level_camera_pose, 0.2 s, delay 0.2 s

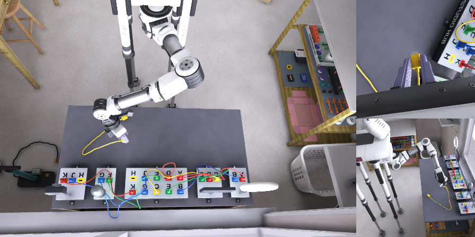R -138 1070 345, 30 93 -21, 61 -36 -70, 19. Base. Camera 1980, 9 92 39, 99 -10 0
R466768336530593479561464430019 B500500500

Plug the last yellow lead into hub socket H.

R471763319513591461586470459000
